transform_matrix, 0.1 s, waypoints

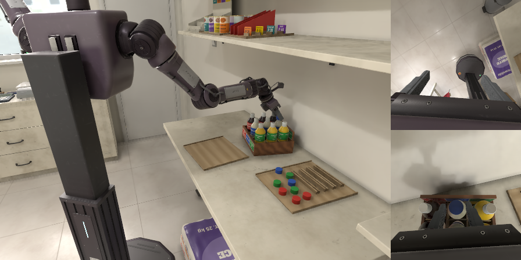R 546 -691 161, 25 -51 -82, -90 -43 0, 42. L 433 297 507, 0 0 -100, 0 -100 0, 110. Base. Camera -700 -606 647, 87 26 -42, 27 -96 -4
right matrix: 0.353 -0.902 0.249 0.546 -0.742 -0.432 -0.512 -0.691 0.570 -0.004 -0.822 0.161; gripper: 0.042
left matrix: 1.000 -0.001 -0.002 0.433 -0.001 -1.000 0.001 0.297 -0.002 -0.001 -1.000 0.507; gripper: 0.110
base: 0.000 0.000 0.000

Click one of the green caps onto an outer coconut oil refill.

right matrix: 0.349 -0.905 0.243 0.523 -0.744 -0.425 -0.516 -0.686 0.570 -0.001 -0.822 0.195
left matrix: 1.000 -0.001 0.000 0.432 -0.001 -1.000 -0.001 0.298 0.000 0.001 -1.000 0.507
